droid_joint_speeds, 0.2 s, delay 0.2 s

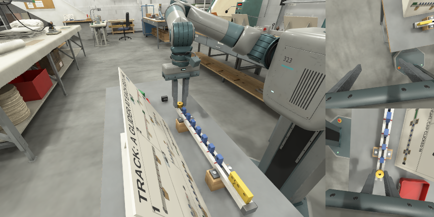R joints 116 34 -106 118 -72 80 -14, 503 -134 81, -1 0 -100, 100 5 -1, 27. L joints 19 124 -2 118 128 -90 22, 348 493 239, 0 0 -100, 0 -100 0, 128. Torso joints 564. Base. Camera 686 381 416, -18 -82 -55, -97 23 -3

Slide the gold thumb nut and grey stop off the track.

[0.00, 0.00, 0.00, 0.00, 0.00, 0.00, 0.00, 1.00, 0.00, 0.00, 0.00, 0.00, 0.00, 0.00, 0.00, 0.00, 0.000, 0.000, 0.000, 0.00]
